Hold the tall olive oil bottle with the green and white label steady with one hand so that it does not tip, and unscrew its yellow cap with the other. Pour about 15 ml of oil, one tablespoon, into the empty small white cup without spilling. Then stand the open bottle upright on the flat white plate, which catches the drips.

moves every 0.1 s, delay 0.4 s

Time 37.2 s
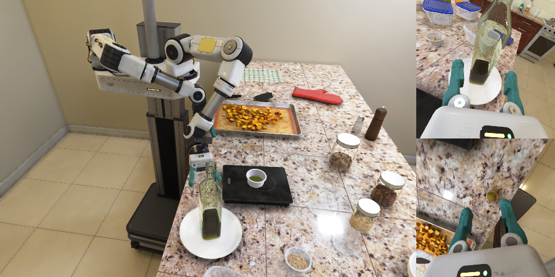C535 R500663478521597487413513453048e418578483 L500649398520527406402499479072e525571479

hold
hold
hold
hold
hold
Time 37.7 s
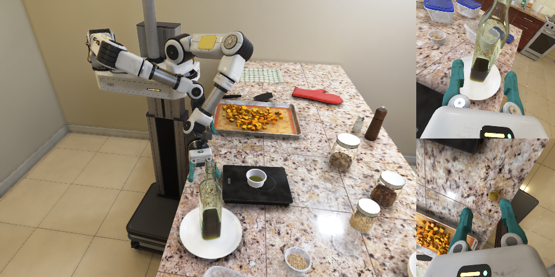C535 R501659477525596486413516453048e416576482 L499647400520531407402500479072e525568480

hold
hold
hold
hold
hold
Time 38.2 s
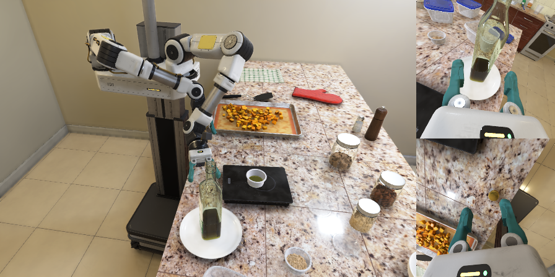C535 R500659477525596486413516453048e416576482 L499647400520531407402500479072e525568480

hold
hold
hold
hold
hold
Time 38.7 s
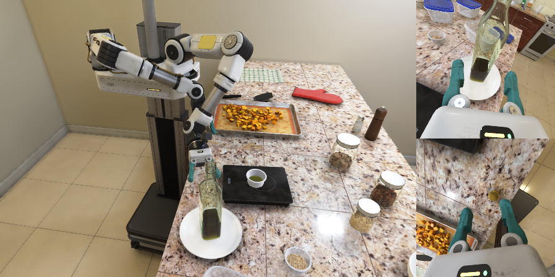C535 R500659477525596486413516453048e416576482 L499647400520531407402500479072e525568480

hold
hold
hold
hold
hold
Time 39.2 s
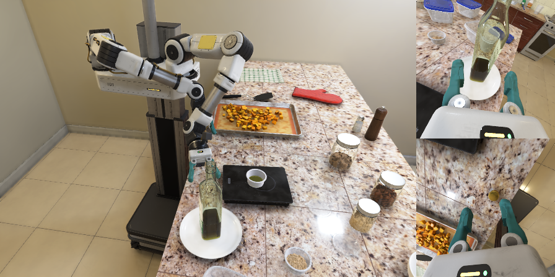C535 R500659477525596486413516453048e416576482 L499647400520531407402500479072e525568480

done
